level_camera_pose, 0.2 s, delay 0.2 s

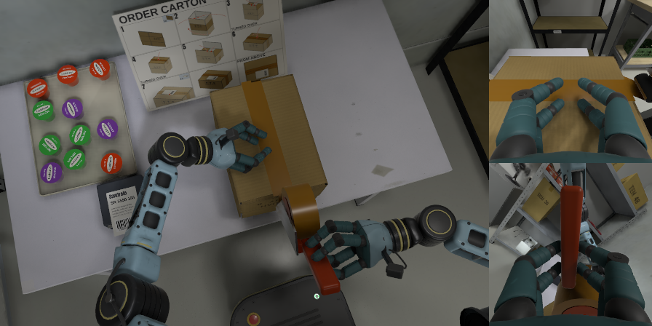R 129 850 54, -97 0 -24, -17 -73 66, 15, tips 19 -16 130, 19 15 130, -19 14 129, -19 -17 130. L 33 1000 306, 84 49 22, 25 0 -97, 20, tips 19 18 131, 19 -18 131, -19 -17 131, -19 19 131. Base. Camera 1250, 0 97 26, 100 0 0
R532713263403500476483427566015t500500500i500500500m500500500r500500500 L508750327584549522525500403020t500500500i500500500m500500500r500500500 B500500500

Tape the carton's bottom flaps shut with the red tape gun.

R533723260403500475486417554000t500527486i499462473m499464474r499541473 L508752326584550522525500403020m500499500r500499500
